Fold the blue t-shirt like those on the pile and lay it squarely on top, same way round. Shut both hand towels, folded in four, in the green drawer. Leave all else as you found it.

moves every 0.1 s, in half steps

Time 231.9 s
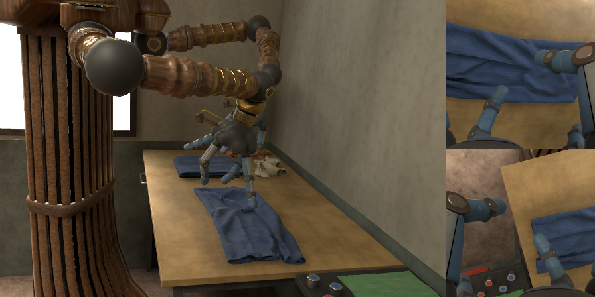C514 R496592526467594507568519570060t500460679i646500658m500540678r355500659e444513450 L512592611467594506412467535060t500540679i646500658m500460679r356500660e529487704

hold
hold
hold
L495498504500500500500
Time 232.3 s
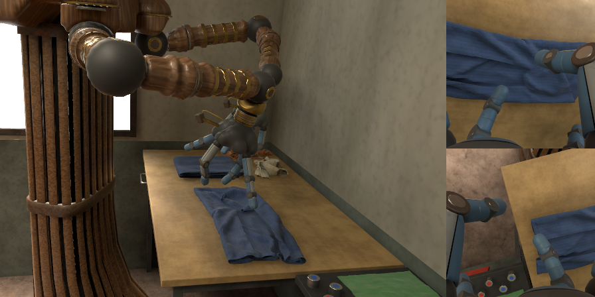C514 R496592525467594507568519570060t500460679i646500658m500540678r355500659e444513450 L512592611467594506412467535060t500540679i646500658m500460679r356500660e529487704

hold
hold
hold
hold
R499504504500496497500t500505500m500496500 L509508491498508499500t500496500m500505500r498500498
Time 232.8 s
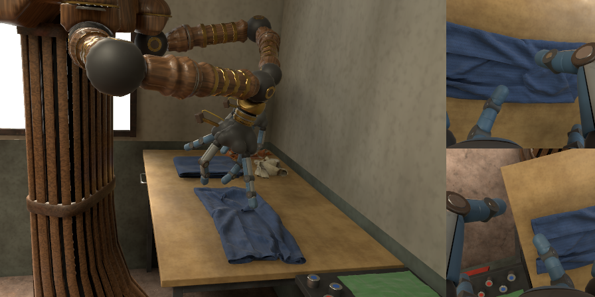C514 R496592525467594507568519570060t500460679i646500658m500540678r355500659e444513450 L512592611467594506412467535060t500540679i646500658m500460679r356500660e529487704

R499510504499492494500t500511500m500490500 L518516481497516498500t500490500m500510500
R501514506500490493500t500512500m500489500 L523520474495518497500t500489500m500512500
R501516506500490493500t500510500m500489500 L525522471496520495500t500489500m500511500r497500497
R503518507500490493500m500495500 L525522471496522495500t500497499i499500500m500505498r497500498
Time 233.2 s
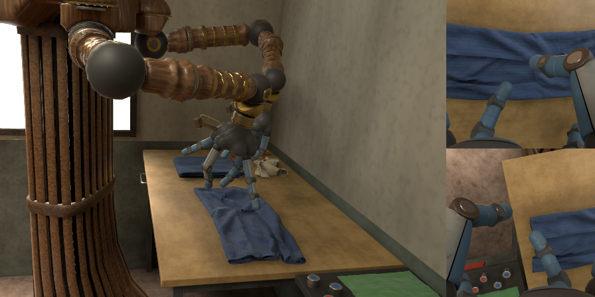C514 R496595526470595504564516575038t500472679i646500658m500530679r355500659e444514450 L517596606469595508417469547038t500529679i646500658m500471679r357500661e531492698

R503518507501488491500t500503500m500495500 L528522471495522494500t500499500i500500499m500502500r497500497e511522459
R504520508501488491500t500503499i499500500m500497499r499500499 L529524469493522495500t500499500i500500499m500502499r497500497e510520461
R504520508500488490500t500506497i497500503m500492496r502500501 L530526467493524495500t500495499i498500502m500507498r501500501
R506522509500488490500t500501500i500500499m500499500r499500499 L530528467495526494500t500497500i501500500m500502500r499500499
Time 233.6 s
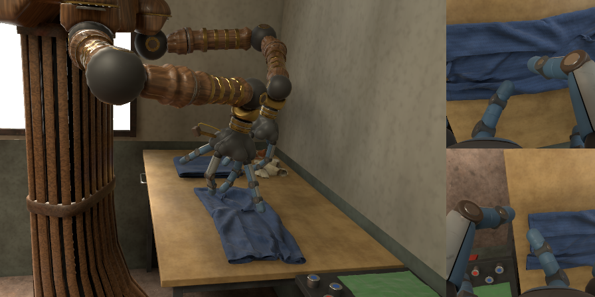C514 R498600527476597503558512581028t500477678i645500659m500524678r357500660e444517450 L524602598473596509426474562031t500526678i645500658m500475678r355500658e533496689

R506524512501488491500t500498501r496500497 L531528466495526494500t500498499i500500501m500503499r501500501
R506526512501486491500r495500496 L532528464495526494500t500501501i501500499m500498502r499500499
R509526511500486490500i505500496 L534528465493526493500t500498499i499500501m500502499r501500500e505524457
R510526514501486488500i505500496r499500499 L532530464492526494500t500495498i496500503m500507497r505500504e504526459
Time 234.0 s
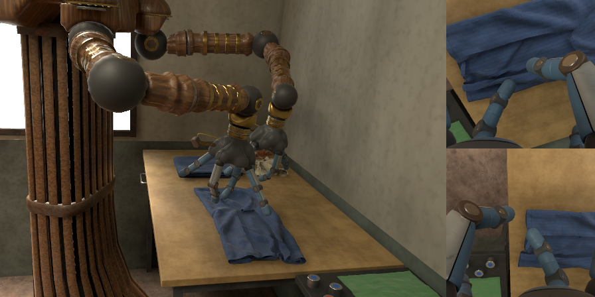C514 R500606529483598501550508586030t500475679i641500662m500525678r354500658e445521451 L532609590479597510440479577028t500524678i644500660m500476678r355500659e535502680

R509528516501486488500 L534530462492528494500t500501501i503500497m500499501r499500499e503526453
R510528514500486490500e509512504 L535530464493528493500i503500497m500497502r497500498
R511528512500486490500 L536528462493526493500
R511528512501486488500 L536528462493526493500i501500499
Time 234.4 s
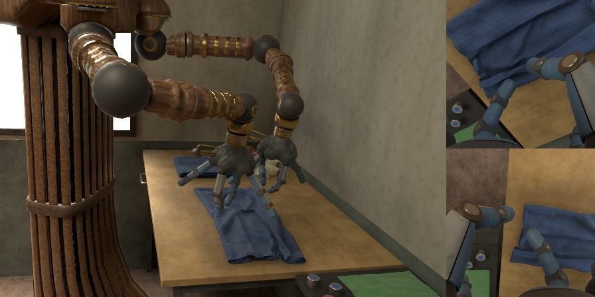C514 R503613531490600500540504591030t500475679i646500658m500525678r354500658e446523452 L540615581485598509457485589029t500525679i646500658m500476679r354500657e535507671

R510532517501486488500 L534532462495528494500
R511530515500488490500 L534530462495528494500
R511530515500488490500 L532528464493526493500
R510530517501488491500 L533528467492526494500
